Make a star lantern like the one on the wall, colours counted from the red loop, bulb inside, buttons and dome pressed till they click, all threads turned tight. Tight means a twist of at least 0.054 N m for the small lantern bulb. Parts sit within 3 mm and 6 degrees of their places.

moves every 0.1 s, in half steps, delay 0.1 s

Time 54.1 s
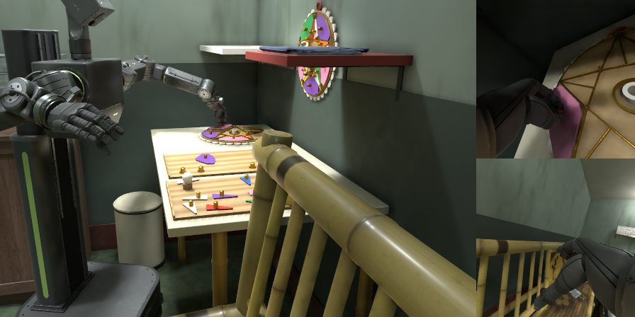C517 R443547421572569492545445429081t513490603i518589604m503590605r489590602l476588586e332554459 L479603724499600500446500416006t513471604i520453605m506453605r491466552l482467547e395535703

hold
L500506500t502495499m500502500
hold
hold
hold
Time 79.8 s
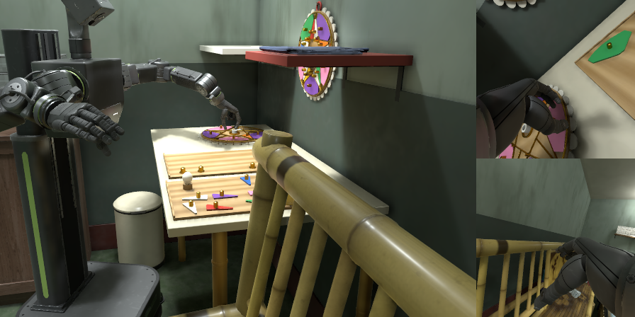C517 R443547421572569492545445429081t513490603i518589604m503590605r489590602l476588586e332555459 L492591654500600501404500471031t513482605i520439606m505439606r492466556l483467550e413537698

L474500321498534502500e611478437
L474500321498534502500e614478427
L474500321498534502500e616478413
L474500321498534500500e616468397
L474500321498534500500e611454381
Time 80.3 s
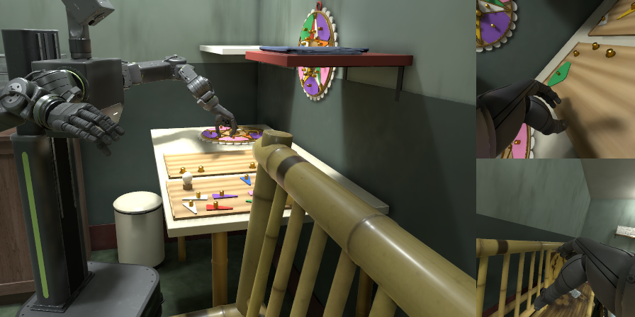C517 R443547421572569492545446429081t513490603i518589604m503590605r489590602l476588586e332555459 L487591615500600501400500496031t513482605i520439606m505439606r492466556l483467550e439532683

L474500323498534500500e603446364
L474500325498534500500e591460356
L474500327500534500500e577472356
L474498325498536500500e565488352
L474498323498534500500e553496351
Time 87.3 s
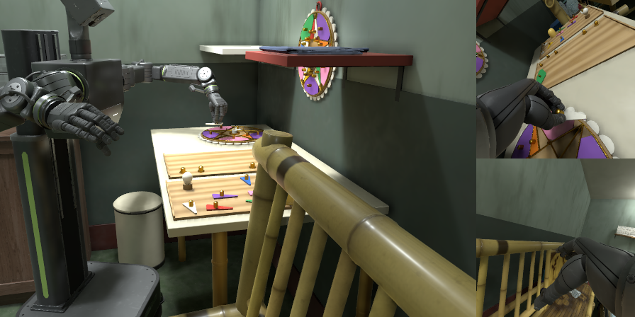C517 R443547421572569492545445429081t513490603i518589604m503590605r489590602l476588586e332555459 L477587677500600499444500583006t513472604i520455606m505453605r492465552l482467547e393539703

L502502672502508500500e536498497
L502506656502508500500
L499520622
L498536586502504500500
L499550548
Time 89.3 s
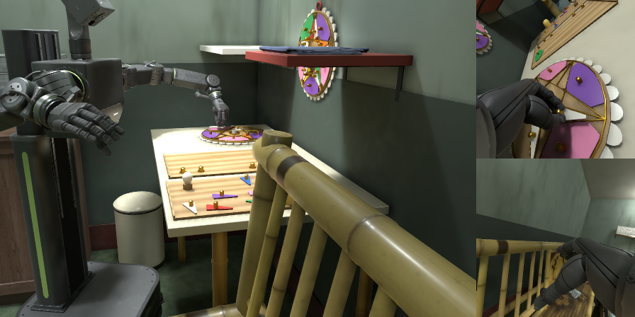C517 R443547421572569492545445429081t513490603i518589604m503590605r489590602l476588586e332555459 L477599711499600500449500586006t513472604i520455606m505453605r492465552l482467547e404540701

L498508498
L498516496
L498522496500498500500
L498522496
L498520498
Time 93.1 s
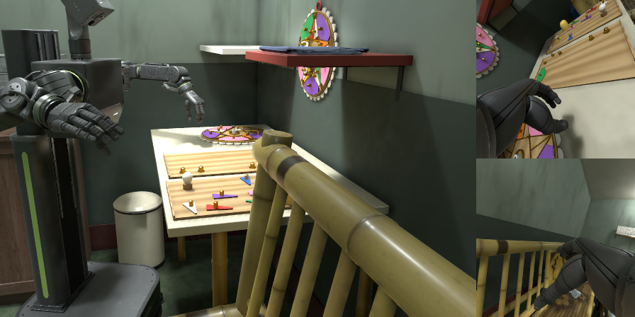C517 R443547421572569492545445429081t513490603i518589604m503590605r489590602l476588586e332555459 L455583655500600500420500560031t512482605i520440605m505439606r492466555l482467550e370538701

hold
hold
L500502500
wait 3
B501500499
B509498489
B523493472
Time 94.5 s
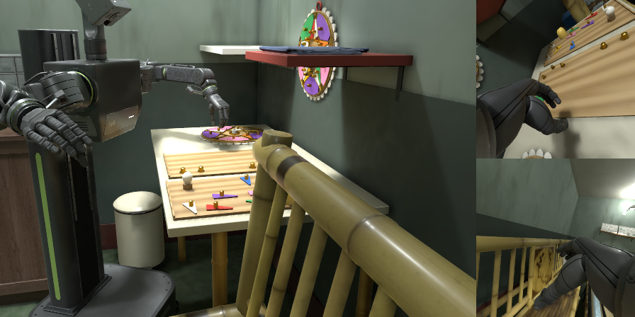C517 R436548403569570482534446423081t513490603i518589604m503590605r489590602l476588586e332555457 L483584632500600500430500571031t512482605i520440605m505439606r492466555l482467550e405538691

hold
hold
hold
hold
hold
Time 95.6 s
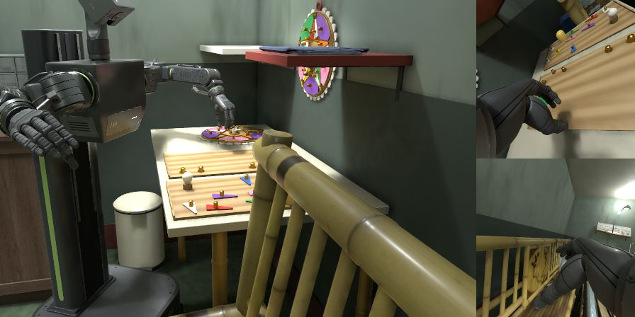C517 R434547400569569480532445423081t513490603i518589604m503590605r489590602l476588586e331555457 L486583628500600500432500573031t512482605i520440605m505439606r492466555l482467550e410538689

E551500
E581501
E598501
E595501
E572500
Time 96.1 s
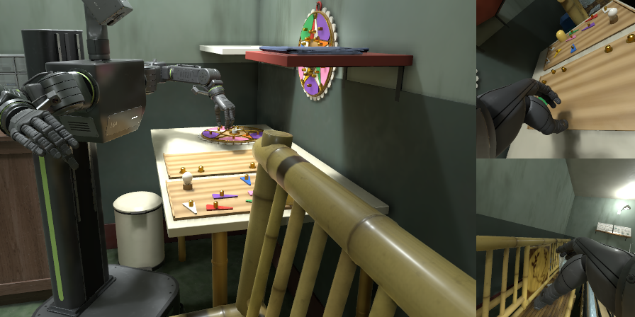C517 R434547400569569480532445422081t513490603i518589604m503590605r489590602l476588586e331555457 L486583628500600500432500573031t512482605i520440605m505439606r492466555l482467550e410538689

hold
hold
hold
hold
hold
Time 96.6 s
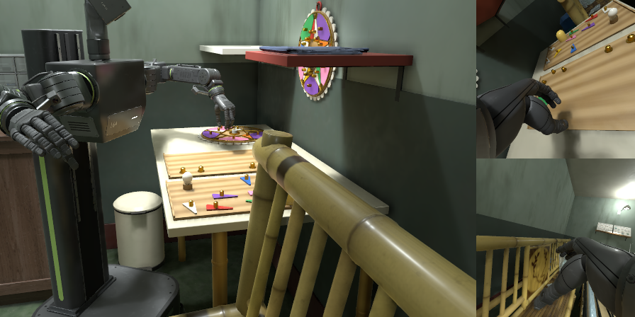C517 R434547400569569480532445422081t513490603i518589604m503590605r489590602l476588586e331555457 L486583628500600500432500573031t512482605i520440605m505439606r492466555l482467550e410538689

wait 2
L507508487500504500500
L517520470500508500500
L537542437500518500500
L555560405500526500500
L570564378500534500500
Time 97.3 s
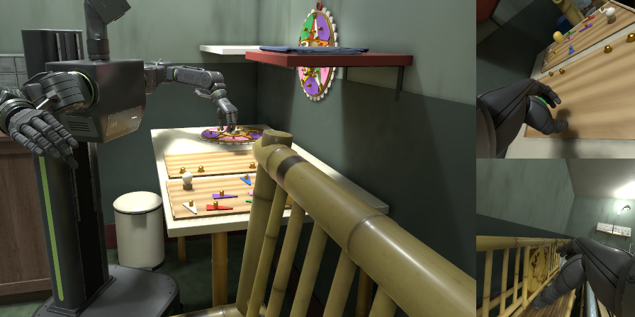C517 R434547401569569480532445422081t513490603i518589604m503590605r489590602l476588586e331555457 L490589620500600500437500578031t512482605i520440605m505439606r492466555l482467550e422538688

L579556360500538500500
L582538351498540499500
L584522345499542497500
L585508343499542497500e667512393
L585500343499542497500
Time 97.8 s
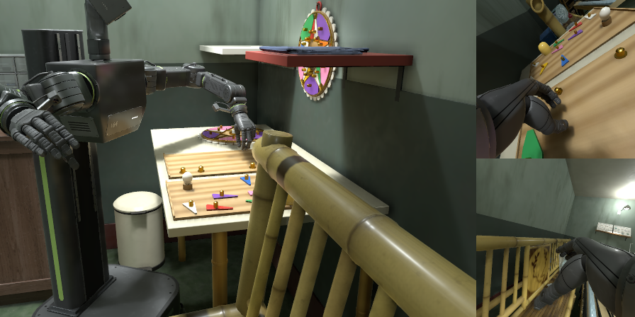C517 R434547400569569480532445422081t513490603i518589604m503590605r489590602l476588586e331555457 L505596595499600500458499591031t512482605i520440605m505439606r492466555l482467550e452541679

L584498345499542497500
L584496345499542497500
L584496345499542497500
L584496345499542497500
L581498348499542497500
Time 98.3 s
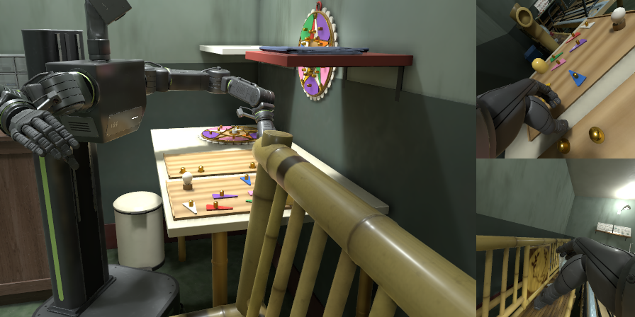C517 R434547400569569480532445422081t513490603i518589604m503590605r489590602l476588586e331555457 L522597565499600501486499599031t512482605i520440605m505439606r492466555l482467550e479543653

L576500355499540497500e555516314
L564506378499534497500
L548512407497524497500
L528516444497516497500
L514514473
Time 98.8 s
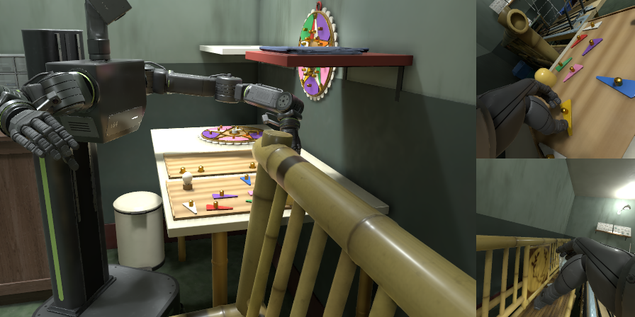C517 R434548400569569480532446422081t513490603i518589604m503590605r489590602l476588586e331555457 L536598540499600501509499600031t512482605i520440605m505439606r492466555l482467550e490547619

L505510491
L501506498
hold
hold
hold
hold
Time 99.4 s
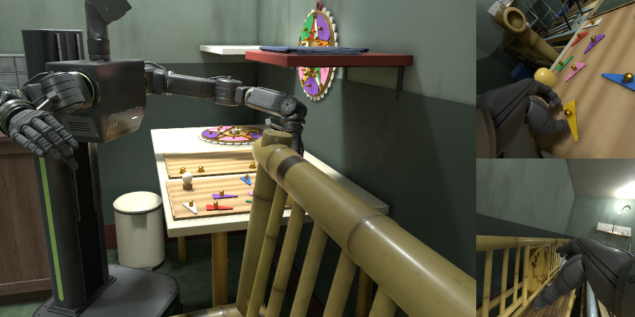C517 R434547400569569480532446422081t513490603i518589604m503590605r489590602l476588586e331555457 L537600538500600500512500599031t512482605i520440605m505439606r492466555l482467550e490549613

hold
L499498504
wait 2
L494506504t500494500i500505500m500506500
L490516503
L489524502t500494500i500505500m500506500
L490528503499500502500t500495500i500505500m500506500
L493526502t500495500i500505500m500506500
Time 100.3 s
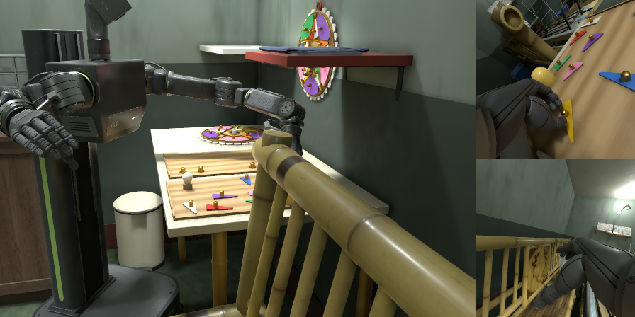C517 R434547400569569480532446422081t513490603i518589604m503590605r489590602l476588586e331555457 L536602538500600500512500599019t513476605i520445605m505445606r492466555l482467550e490550614

L497520503t500495500i500505500m500506500
L497512501t500494500i500505500m500506500
Lt500494500i500505500m500506500
Lt500499499i500506499m500502499
Lt500495498i500502499m500503498
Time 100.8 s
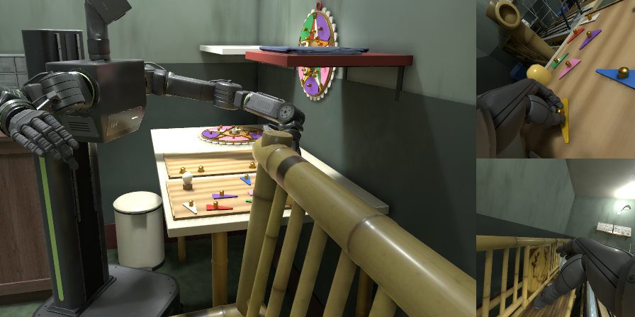C517 R434547400569569480532446422081t513490603i518589604m503590605r489590602l476588586e331555457 L535606538500600500512500599006t513471605i520452606m505453606r492466555l482467550e490552613

Lt500494498r500500498l500500499
Ll500500498
L499488504r500500498
L497476508500498500500r499499498
L491456526500492500500
L480442552500486500500e497464580
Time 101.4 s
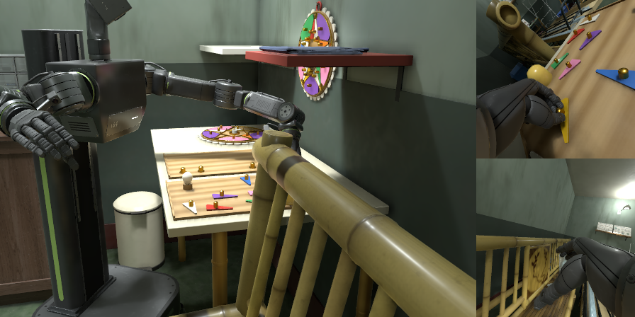C517 R434547400569569480532446422081t513490603i518589604m503590605r489590602l476588586e331555457 L535605538500600500512500599006t513470605i520452605m506453606r492466553l482467548e490552614

L466446592500478500500e485460626
L454460626500470500500e468460658
L443478652500464500500
L439490663499460502500
L435496668499458502500
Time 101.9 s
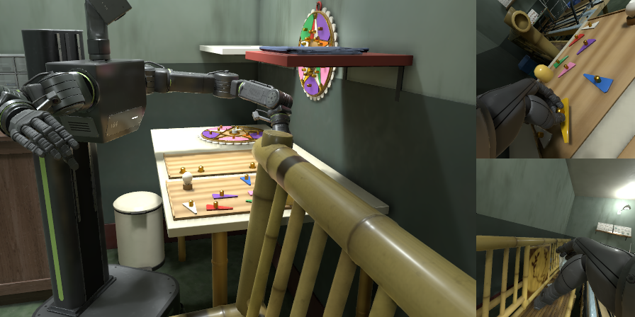C517 R434547400569569480532446422081t513490603i518589604m503590605r489590602l476588586e331555457 L530596556501600500496500600006t513470605i520452605m506453606r491466552l482467548e486545638

L434498670499458504500
L433500672499458502500
L433500672499458502500
L433500672501458503500
L436498670501458503500
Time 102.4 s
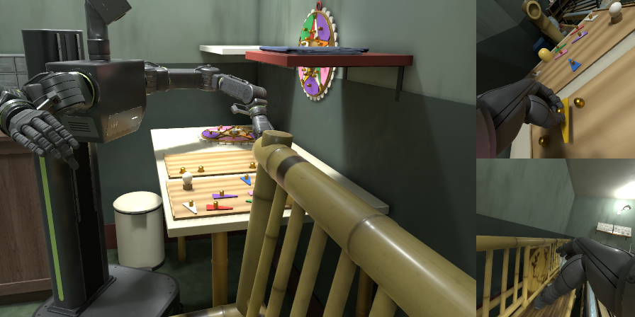C517 R434547400569569480532445422081t513490603i518589604m503590605r489590602l476588586e331555457 L517596589501600500468501595006t513470605i520452605m506453606r491466552l482467548e465542669

L436498670501458503500
L436500670501458503500
L435500672501458503500t501495498i499503499l501500499e337482555
L435500672501458503500e337486540
L435500672501458503500
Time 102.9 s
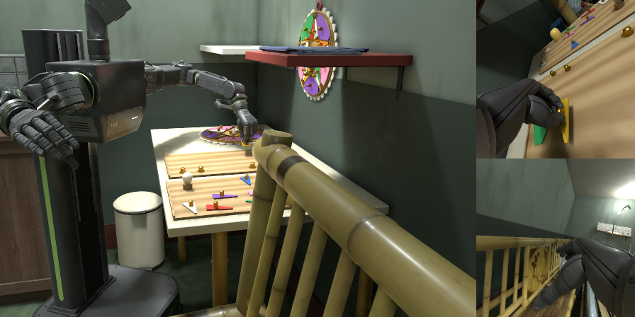C517 R434547400569569480532445422081t513490603i518589604m503590605r489590602l476588586e331555457 L505596622500600500442501582005t513470605i520452605m506453606r491466552l482467548e435539686

L436500670499458502500
L435500672500456500500
L435500672502456501500e372498491
L435500672502456501500
L435500672502458501500
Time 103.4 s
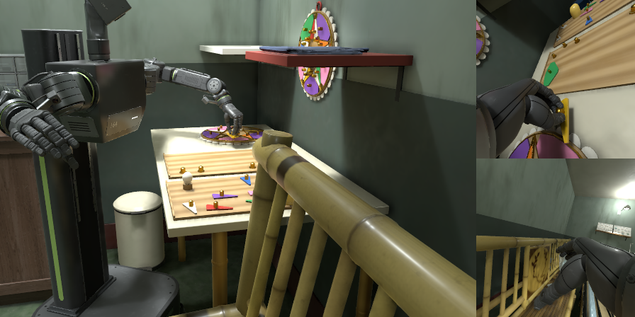C517 R434547401569569480532445423081t513490603i518589604m503590605r489590602l476588586e331555457 L492595659500600499419501559006t513470604i520452605m506453606r491466552l482467547e401537688

L435500672502458501500
L436500670502458501500
L439500663501458503500
L443500650500462500500
L454500618502470501500
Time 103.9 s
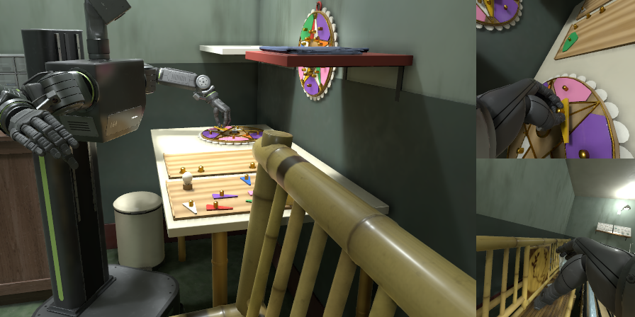C517 R434547401569569480532445423081t513490603i518589604m503590605r489590602l476588586e331555457 L481596689500600499407500537006t513470604i520452605m506453606r491466552l482467547e389538685

L469502582502480501500
L482508547502488501500
L492516523
L497518509
L501516504
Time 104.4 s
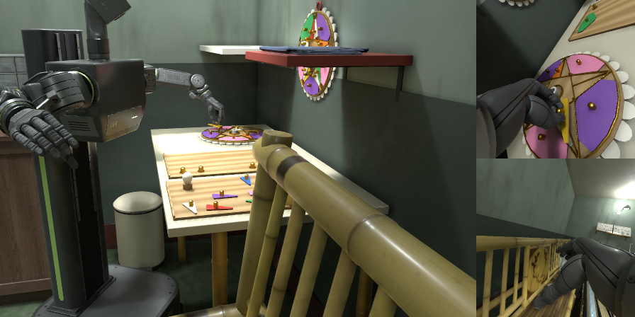C517 R434547401569569480532445423081t513490603i518589604m503590605r489590602l476588586e331555457 L475597705500600500403500523005t513470604i520452605m506453606r491466552l482467547e386539684

L499512502
hold
L500504500
hold
hold
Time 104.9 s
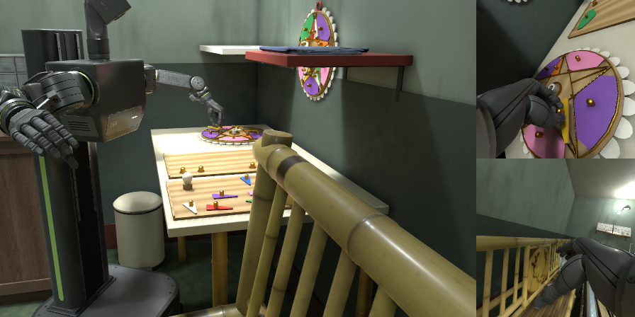C517 R434547401569569480532445423081t513490603i518589604m503590605r489590602l476588586e331555457 L475599705500600500403500523005t513470604i520452605m506453606r491466552l482467547e386540684

hold
hold
hold
L501500496
hold
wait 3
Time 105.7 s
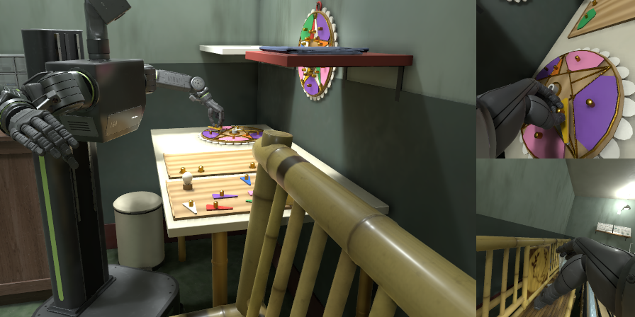C517 R434547401569569480532445423081t513490603i518589604m503590605r489590602l476588586e331555457 L475599705500600500403500523005t513470604i520452605m506453606r491466552l482467547e387540684

L503508497500496500500
L506516496500494500500
L506522496
L503522497500496500500
L503520499
L500516500
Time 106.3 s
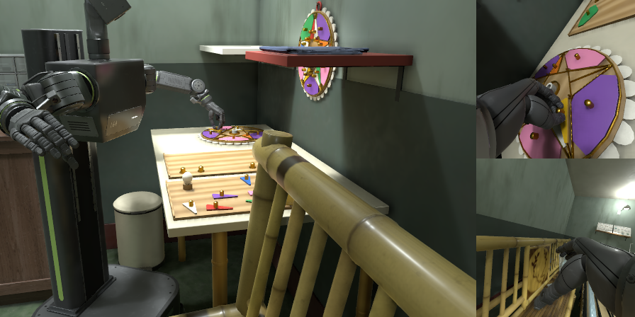C517 R434547401569569480532445423081t513490603i518589604m503590605r489590602l476588586e331555457 L475602704500600500402500520005t513470604i520452605m506453606r491466552l482467547e387540684

L500510500
hold
hold
hold
Lt500498500i500501500m500501500
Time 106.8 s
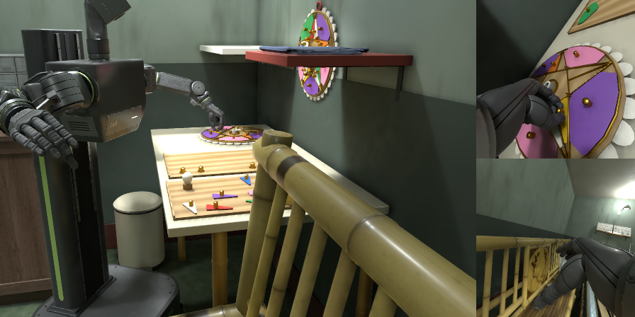C517 R434547401569569480532445423081t513490603i518589604m503590605r489590602l476588586e331555457 L475604704500600500402500520005t513470604i520452605m506453606r491466552l482467547e387541684

Lt500501500i500500501m500501500
L500500500i500499500m500499500
Lt500502500i500498500m500498500
Lt500503500i500497499m500497500
L501498498t500504500i500497500m500497500
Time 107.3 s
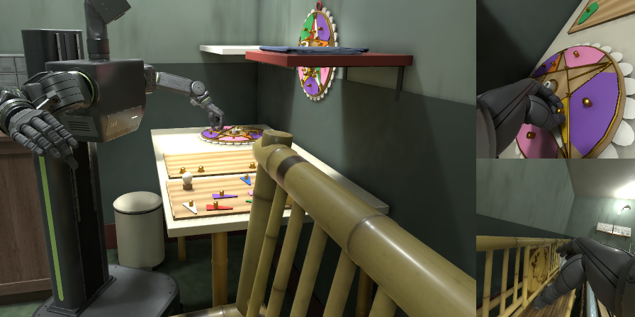C517 R434547401569569480532445423081t513490603i518589604m503590605r489590602l476588586e331555457 L475604704500600500402500520008t513471604i520450606m506452606r491466552l482467547e387541684

L501488498t500510500i500492500m500490499r500500501l500500501
L501478498t500514500i500491500m500489499r500500502
L505462493t500508500r500501502l500500501
L512456483500502500500t500502500r500500502l500500501
L531462454500506500500l500500501
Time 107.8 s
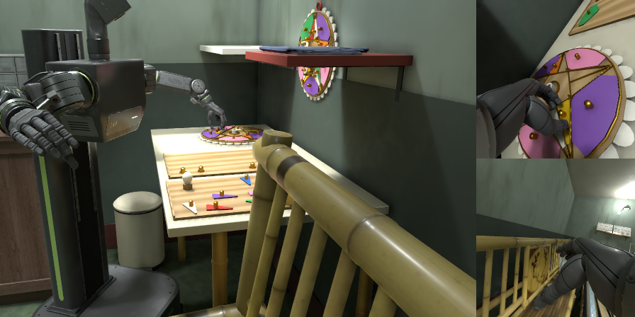C517 R434547401569569480532445423081t513490603i518589604m503590605r489590602l476588586e331555457 L475601704500600500402500520031t513484604i520441605m506440605r491466554l482467548e387539684

L551476422500510500500r500500501l500500501
L573488390500514500500e548482515
L586496369500516500500l501500501e565486519
L593500355498518499500
L597500350498520499500
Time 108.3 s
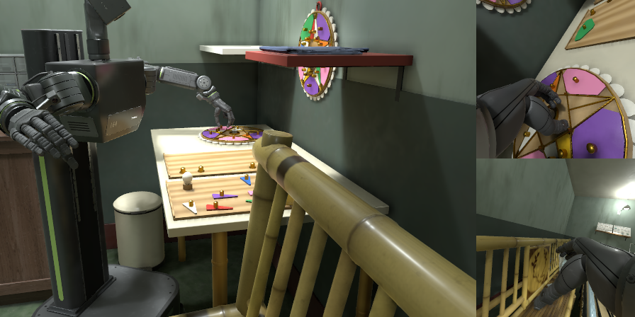C517 R434547401569569480532445423081t513490603i518589604m503590605r489590602l476588586e331555457 L488596686500600501404499527031t513482604i520440605m506439605r491466555l482467549e396535687

L598500348498520499500
L598500348498520499500
L597498345498520499500
L597498345498520499500
L597500345501520498500
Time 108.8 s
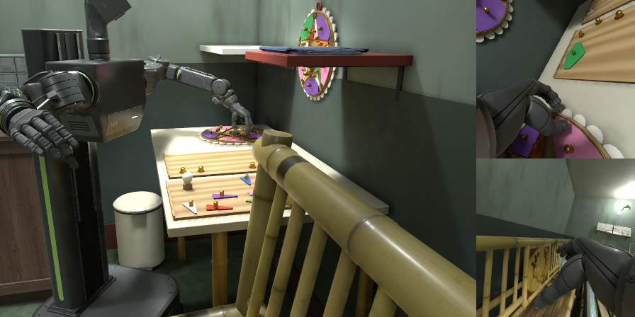C517 R434547401569569480532445423081t513490603i518589604m503590605r489590602l476588586e331554457 L505596659499600500408499539031t513482604i520439605m506439605r491466555l482467550e415534689

L598500348501518498500
L595500351499518497500
L590500358498518499500
L575506382498514499500
L557514410501512498500
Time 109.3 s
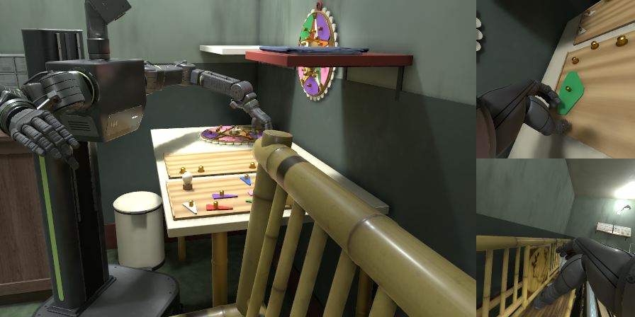C517 R434547400569569480532445422081t513490603i518589604m503590605r489590602l476588586e331554457 L526597627499600500414499551031t513482604i520439605m506439605r491466555l482467550e449541681

L534516446
L516514472
L505510491
hold
hold
